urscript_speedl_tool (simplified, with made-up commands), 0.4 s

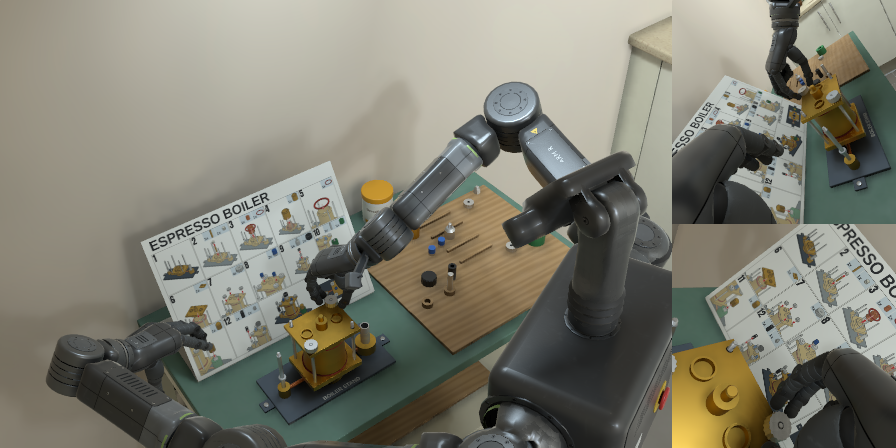R -73 1127 1060, -2 100 2, -91 -3 42, 28, tips 15 25 124, 24 68 126, 6 69 125, -10 40 62, -22 39 56. L -319 1071 857, 19 96 21, -61 28 -74, 96, tips 15 12 123, 21 -106 124, 4 -106 125, -13 -107 122, -28 -104 102. Base. Camera 1281, -4 66 75, 100 6 0

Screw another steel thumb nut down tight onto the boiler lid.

right: speedl(in_tool([-0.002, -0.001, 0.000, 0.01, 0.03, -1.05]), a=5)
right: rq_move(179)
right: set_thumb([0.000, 0.000, 0.000])
right: set_index([0.000, 0.000, -0.002])
right: set_middle([0.000, 0.000, 0.000])
right: set_ring([0.000, -0.001, 0.006])
right: set_little([0.001, 0.000, 0.006])
left: speedl(in_tool([0.000, 0.000, 0.000, 0.00, 0.00, 0.00]), a=5)
left: rq_move(0)
left: set_thumb([0.000, 0.000, 0.000])
left: set_index([0.000, 0.000, 0.000])
left: set_middle([0.000, 0.000, 0.000])
left: set_ring([0.000, 0.000, 0.000])
left: set_little([0.000, 0.000, 0.000])
set_base([0.000, 0.000, 0.000])
